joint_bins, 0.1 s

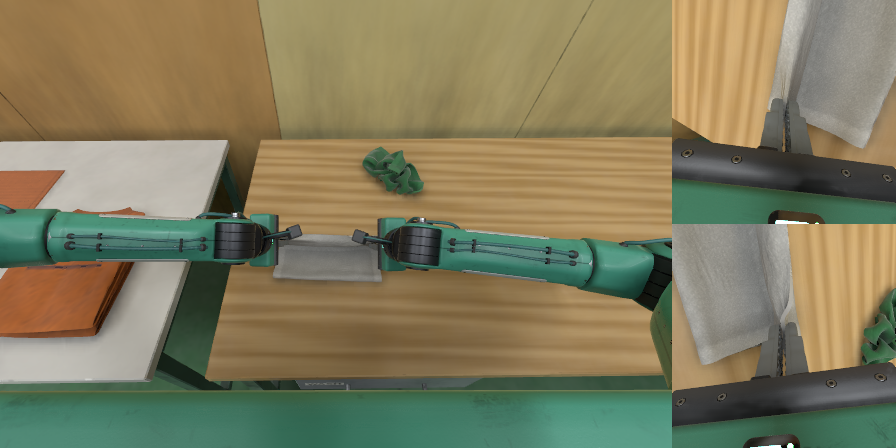R joints 57 42 -88 120 24 -64 -7, 539 -95 871, 56 26 -78, 81 0 58, 4. L joints 72 46 -105 119 26 -55 2, 550 131 870, 56 -25 -79, -82 0 -58, 4. Torso joints 691. Base. Head 0 52. Camera 130 0 1474, 61 0 -79, 0 -100 0

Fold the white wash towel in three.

121 129 126 131 111 127 133 10 120 129 128 131 110 126 135 0 128 128 128 128 128 128
